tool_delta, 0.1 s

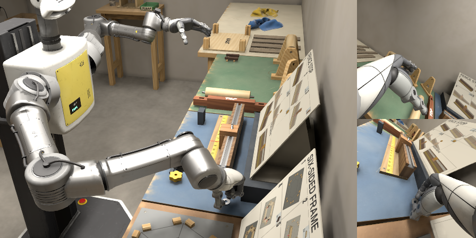R 123 730 812, 7 99 8, 70 -11 70, 6, tips 17 34 122, 19 66 124, 7 47 73, -11 44 64. L 72 485 1603, 54 38 -75, -84 22 -49, 104, tips 9 10 133, 25 -112 135, 6 -113 135, -11 -113 131. Base. Camera 750, -1 49 87, 100 2 0

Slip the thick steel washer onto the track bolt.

R500503475500500500494t500506498i501495498m500500497r500501497 L500500500500500500500 B500500500
